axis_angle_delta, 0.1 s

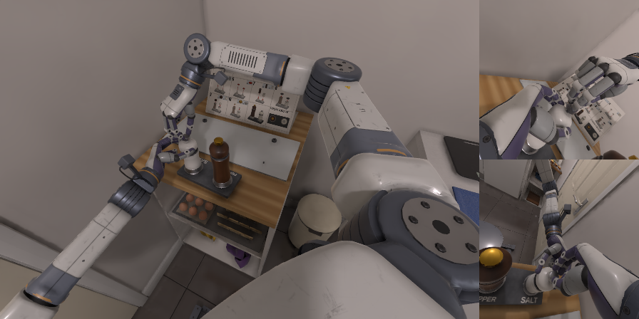R 576 -190 1041, 0 1 -100, -9 100 1, 9, tips 15 34 124, 24 59 125, 6 57 123, -10 41 66, -21 39 59. L 577 -187 995, -3 -100 -9, -100 3 -1, 45, tips 16 -14 124, 25 -72 125, 6 -77 125, -9 -41 58, -21 -40 53. Base. Head -37 47. Camera 112 -47 1413, 55 -41 -73, -60 -80 0

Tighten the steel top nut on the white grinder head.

right position: 0.2 -0.3 -1.1; rotation: -0.02 0.01 -1.00 22.0; gripper: 0.9; thumb: 0.0 0.0 0.0; index: 0.0 0.0 -0.1; middle: 0.0 0.2 0.2; ring: 0.0 0.0 0.0; little: 0.0 0.0 0.0
left position: 0.1 -0.1 -0.4; rotation: 0.43 0.90 0.11 0.4; gripper: 3.0; thumb: 0.2 -3.0 -0.7; index: -0.3 1.3 -0.3; middle: -0.1 1.7 -0.5; ring: -0.1 -0.1 -0.2; little: 0.0 -0.1 -0.2
base: 0.0 0.0 0.0
